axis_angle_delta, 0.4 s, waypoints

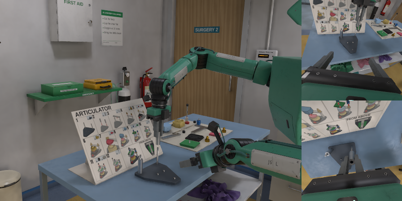R 620 -62 157, 0 0 -100, -57 -82 0, 18. L 466 194 156, 50 -71 -50, -82 -57 -1, 110. Base. Camera 538 1056 540, 10 -97 -21, -99 -11 3

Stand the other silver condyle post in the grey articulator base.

right position: -0.1 0.1 -2.6; gripper: 0.0
base: 0.0 0.0 0.0
